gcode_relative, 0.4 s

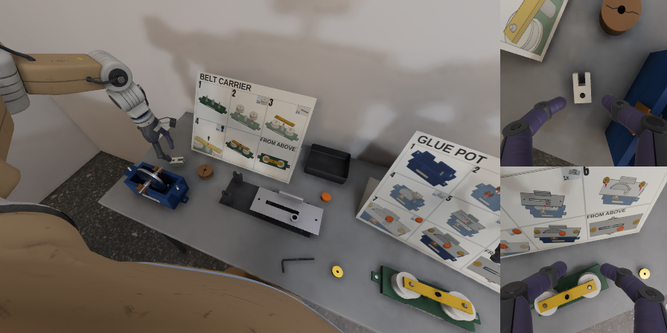R 349 -429 1017, 32 -14 -94, -41 -91 0, 39, tips 0 -28 146, 0 28 146. L 401 480 915, 8 -14 -99, -88 -48 0, 42, tips 0 30 146, 0 -29 147. Base. Head 23 53. Camera 86 30 1442, 56 23 -80, 39 -92 0

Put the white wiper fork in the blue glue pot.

T1 G91 G1 X0.0 Y0.0 Z0.0 A0.0 B0.0 C0.0 S39.6
T2 G91 G1 X0.0 Y-0.4 Z-1.3
